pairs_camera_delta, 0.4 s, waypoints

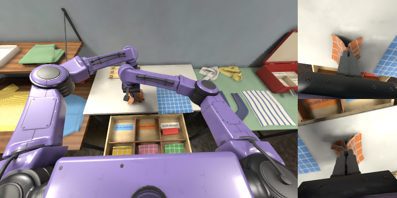R -97 -27 638, -1 41 91, -100 3 -2, 8. L -100 -102 685, 0 63 77, 100 -3 2, 3. Base. Camera 749, 0 -53 -85

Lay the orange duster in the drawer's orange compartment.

R: position x=+0 y=-13 z=-22 rotation rx=-0.1 ry=+0.1 rz=-0.1 grip=-2 | L: position x=+0 y=-14 z=-22 rotation rx=-0.2 ry=+0.0 rz=+0.0 grip=-3 | base forward=+0 left=+0 turn_left=+0.0
